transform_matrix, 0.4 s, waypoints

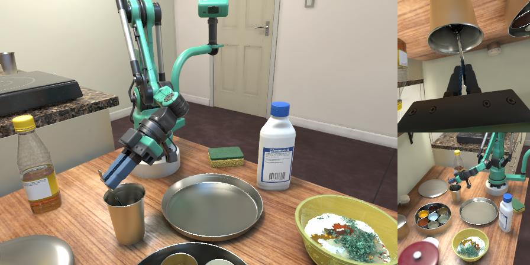R 136 -259 140, -21 -81 -55, 97 -25 0, 7. Camera 485 -524 396, -50 78 -39, 85 53 -2
matrix: 0.137 0.967 -0.214 0.136 0.536 -0.254 -0.805 -0.259 -0.833 -0.005 -0.553 0.140; gripper: 0.007

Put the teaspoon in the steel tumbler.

matrix: 0.137 0.967 -0.214 0.135 0.537 -0.254 -0.804 -0.259 -0.832 -0.005 -0.555 0.115; gripper: 0.017
